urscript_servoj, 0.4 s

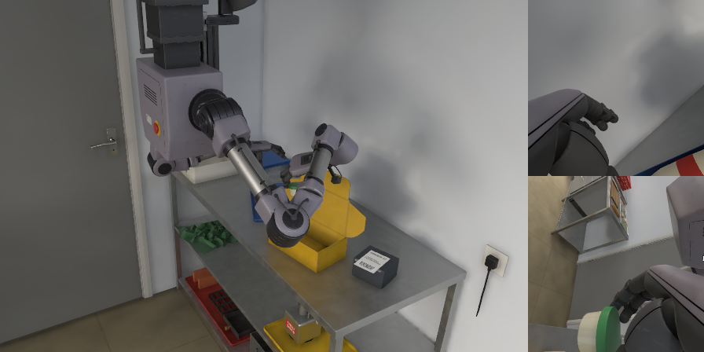R joints 7 52 135 116 -100 -101, 309 -215 1203, 21 50 -84, -86 50 8, 52, tips 15 13 124, 24 82 126, 5 78 125, -12 43 56, -28 40 51. L joints -8 15 110 26 -34 -12, 518 301 1034, 49 -10 -87, -85 18 -50, 96, tips 15 12 123, 26 -105 124, 5 -106 125, -16 -106 122, -40 -102 103. Torso joints 643. Base. Camera -463 -1350 1876, 45 79 -43, 87 -49 2
servoj([0.1244, 0.9027, 2.3541, 2.0267, -1.7396, -1.7561]) # right
rq_move(118) # right
set_thumb([0.015, 0.013, 0.124]) # right
set_index([0.024, 0.082, 0.126]) # right
set_middle([0.005, 0.078, 0.125]) # right
set_ring([-0.012, 0.043, 0.056]) # right
set_little([-0.028, 0.040, 0.051]) # right
servoj([-0.1456, 0.2650, 1.9179, 0.4551, -0.6018, -0.2011]) # left
rq_move(0) # left
set_thumb([0.015, 0.012, 0.123]) # left
set_index([0.026, -0.105, 0.124]) # left
set_middle([0.005, -0.106, 0.125]) # left
set_ring([-0.016, -0.106, 0.122]) # left
set_little([-0.040, -0.102, 0.103]) # left
set_torso([0.643])
set_base([0.000, 0.000, 0.0000])

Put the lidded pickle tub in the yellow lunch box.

servoj([-0.0276, 0.5409, 2.2650, 1.4451, -1.6380, -1.6668]) # right
rq_move(157) # right
set_thumb([0.016, 0.024, 0.123]) # right
set_index([0.023, 0.074, 0.125]) # right
set_middle([0.005, 0.074, 0.124]) # right
set_ring([-0.012, 0.044, 0.056]) # right
set_little([-0.027, 0.040, 0.051]) # right
servoj([-0.1452, 0.2652, 1.9175, 0.4563, -0.6011, -0.2013]) # left
